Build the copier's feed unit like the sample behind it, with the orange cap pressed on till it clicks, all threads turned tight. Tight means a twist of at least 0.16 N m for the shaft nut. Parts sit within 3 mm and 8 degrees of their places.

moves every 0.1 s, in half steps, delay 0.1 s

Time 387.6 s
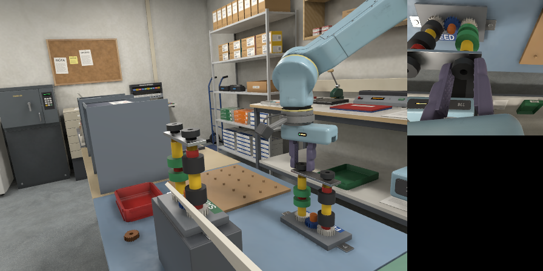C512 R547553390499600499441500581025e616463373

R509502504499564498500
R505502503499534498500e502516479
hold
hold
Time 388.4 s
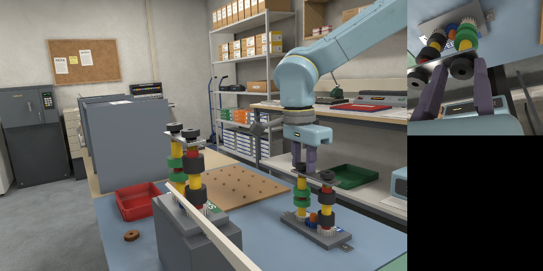C512 R547553391500600499462500593032e617467368

R491500492500400500500
R491500490500396500500
R492500488500396500500
R496498487500400500500
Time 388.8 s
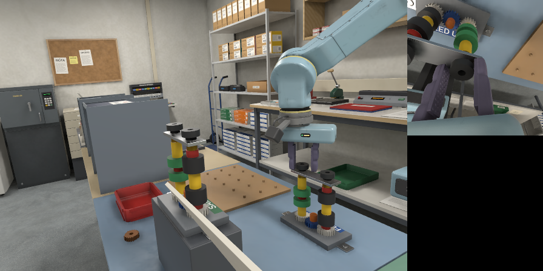C512 R545553389500600500406501534032e614461379

R499498488500398500500
R501498487498398501500
R502500487500398500500
R507500488500398500500
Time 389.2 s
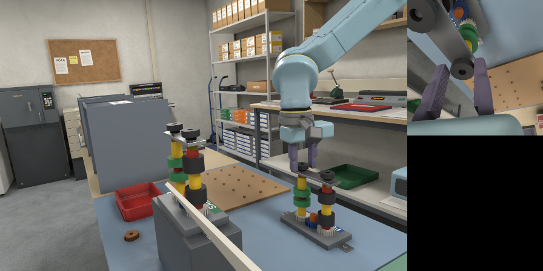C512 R545553387501600499405500468032e613458385

R509500489500400500500
R508498493500400500500
R509500495500416500500
R508500498500442500487
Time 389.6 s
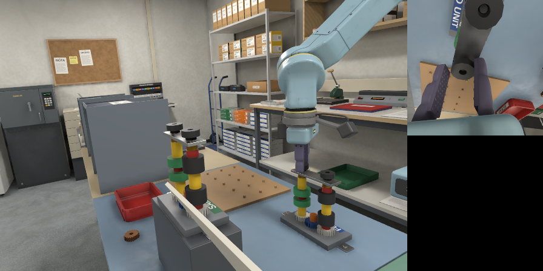C512 R547553385501600500452500412032e612455392

R504500501501480502500
R501500502500512500500
R497502505500534500500
R497502503500544500500
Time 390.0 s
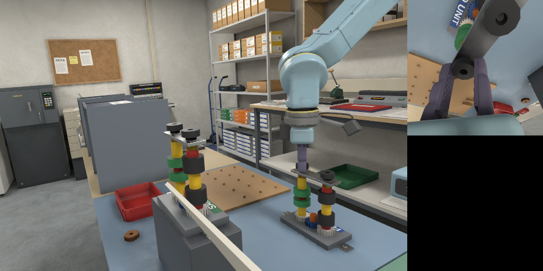C512 R547553385501600500461500408025e613454394

R497502505500548500491
R497502505499546498500
R499502504499536498500
R500500500500498500500
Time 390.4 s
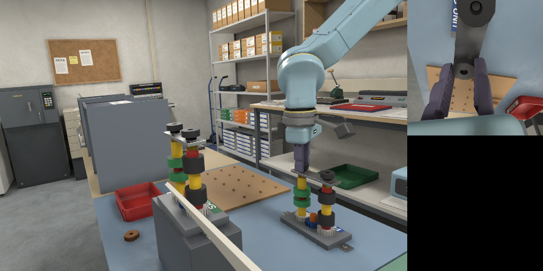C512 R546553385501600500432500426025e613455391

hold
hold
hold
hold
R500500500500506500500
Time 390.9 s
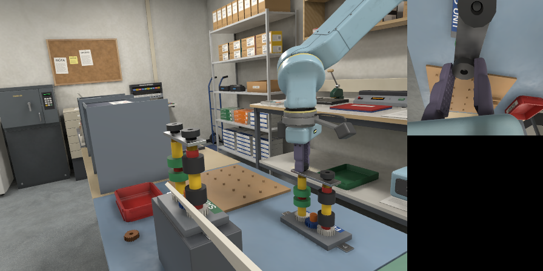C512 R547553385501600500437500422024e613455391

R498502501500514500500
R498502501500518500500
R499502502500520500500
hold
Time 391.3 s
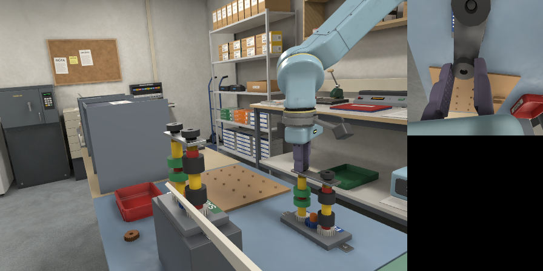C512 R546553385501600500432500427025e613455391

hold
R500502500500504500510
R500502500500504500506
hold
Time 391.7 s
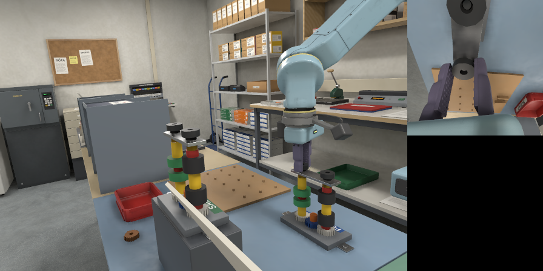C512 R546553385501600500429500429030e613455390

hold
hold
hold
R500482500
R502462501
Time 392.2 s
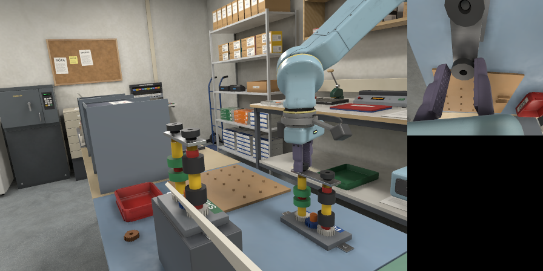C512 R546553385501600500428500430031e613455390

R518444505
R539436512500500500529
R560436520
R574438524
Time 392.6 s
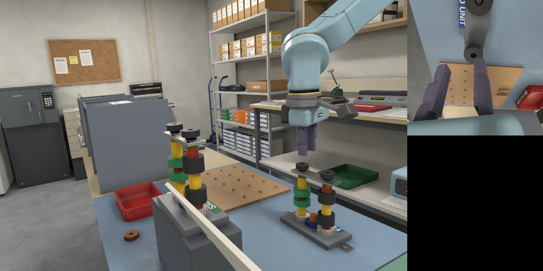C512 R550543387501600500428500430032e620450393

R581438527
R578440525
R562454521
R544468514
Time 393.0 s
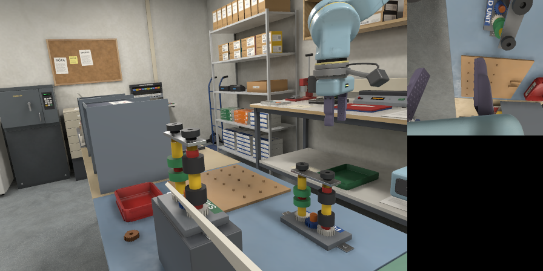C512 R567529392500600499428500430060e637439403

R523484506
R507494502
R500500500
hold
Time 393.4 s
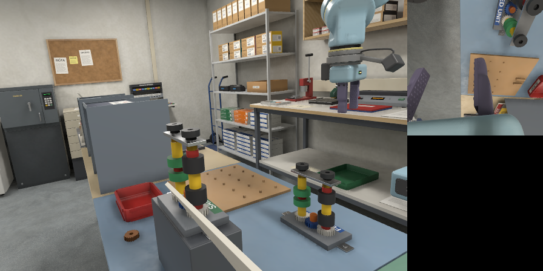C512 R573525394501600500428500430060e644436407

hold
hold
hold
hold
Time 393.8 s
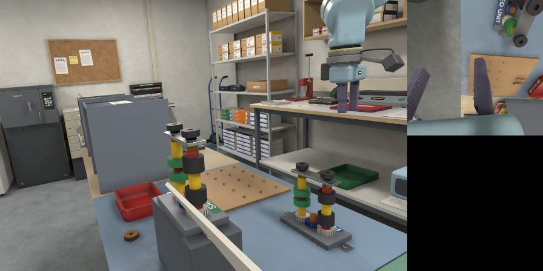C512 R573525394501600500428500430060e644436407

hold
hold
hold
hold
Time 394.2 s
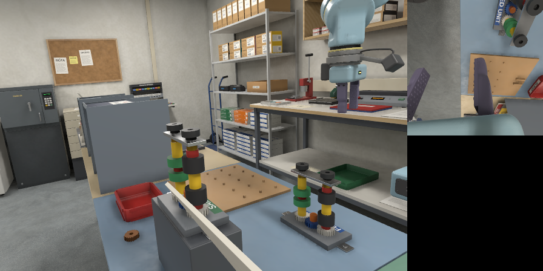C512 R573525394501600500428500430060e644436407

done
